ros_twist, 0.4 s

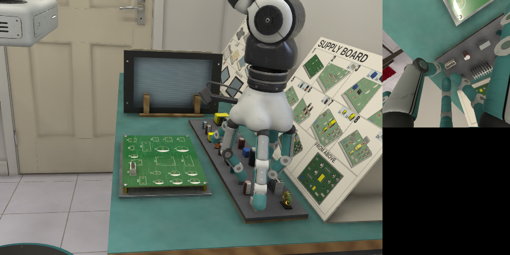R 578 -387 82, -1 0 -100, 100 6 -1, 17, tips 0 -18 146, 113 -37 129, 9 13 145, -9 13 145, -112 -36 130. Base. Camera 366 -926 376, 17 92 -36, 99 -16 7

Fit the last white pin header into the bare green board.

twist: {linear: {x: 0.007, y: -0.004, z: -0.071}, angular: {x: 0.00, y: 0.00, z: 0.00}}
gripper: {position: 0.000}
thumb: {thumb_x: 0.000, thumb_y: 0.044, thumb_z: -0.024}
index: {index_x: -0.020, index_y: 0.008, index_z: 0.018}
middle: {middle_x: -0.026, middle_y: -0.033, middle_z: -0.021}
ring: {ring_x: 0.025, ring_y: -0.037, ring_z: -0.023}
little: {little_x: 0.021, little_y: 0.008, little_z: 0.018}
cmd_vel: {linear: {x: 0.000, y: 0.000}, angular: {z: 0.000}}
